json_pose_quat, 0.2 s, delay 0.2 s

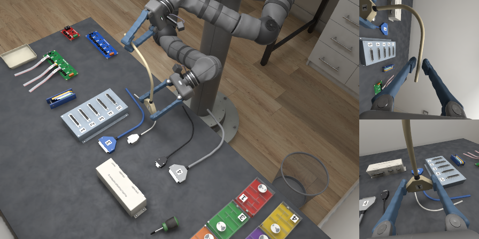R 637 -243 116, 52 -75 -41, -79 -60 8, 68. L 538 -328 308, 79 -53 -31, 21 -23 95, 18. Camera 1351 -134 1073, -58 0 -82, -11 99 8
{"right": {"position": [0.637, -0.243, 0.116], "rotation": [0.274, 0.761, -0.352, 0.471], "gripper": 0.068}, "left": {"position": [0.538, -0.328, 0.308], "rotation": [0.510, 0.728, 0.351, 0.295], "gripper": 0.018}}

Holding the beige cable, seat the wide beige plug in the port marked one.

{"right": {"gripper": 0.058}, "left": {"position": [0.532, -0.324, 0.311], "rotation": [0.510, 0.728, 0.350, 0.295]}}
